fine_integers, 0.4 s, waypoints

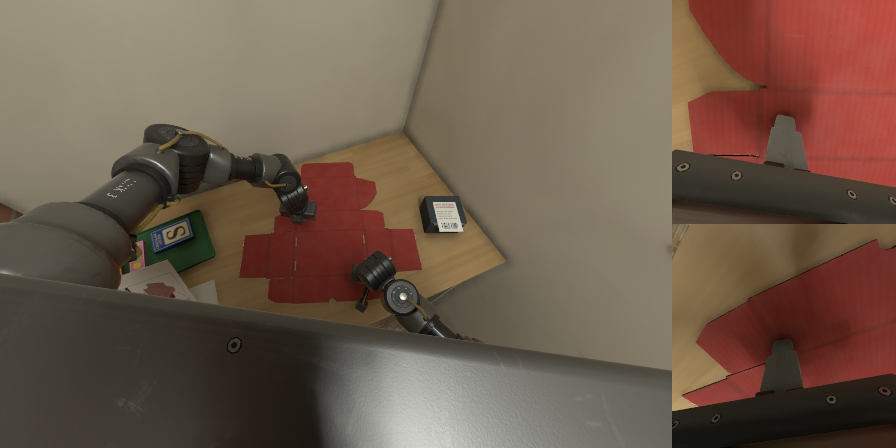R 368 -57 797, 22 0 -98, 0 100 0, 0. L 554 186 797, 20 0 -98, 0 -100 0, 0. Base. Head 8 60. Camera 114 8 1567, 49 7 -87, 14 -99 0
36758,-5658,79688,34,29247,-42,0,55368,18638,79681,-31218,15,-3223,0,0,0,0,1358,10527

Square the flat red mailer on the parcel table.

34677,-3722,79288,7,29341,-16,49,57688,16432,79181,-31273,12,-3284,0,-8,0,-2,1365,10526
